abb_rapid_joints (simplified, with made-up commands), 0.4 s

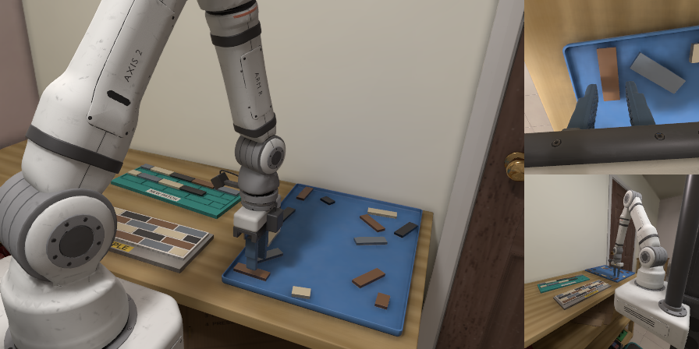R joints 21 26 137 0 16 -109, 390 -127 45, 1 0 -100, 100 -3 1, 31. Torso joints 548. Base. Camera -263 -399 549, 84 34 -42, 39 -92 4
MoveAbsJ [21.1,26.0,137.2,0.0,16.4,-109.2], v10, fine, tool0;
g_MoveTo 31.1;
Set_torso [548.3];
Set_base [0.0,0.0,0.0];

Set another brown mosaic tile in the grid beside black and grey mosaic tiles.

MoveAbsJ [21.1,26.8,137.3,-0.6,15.6,-108.7], v10, fine, tool0;
Set_base [-0.1,0.0,0.0];
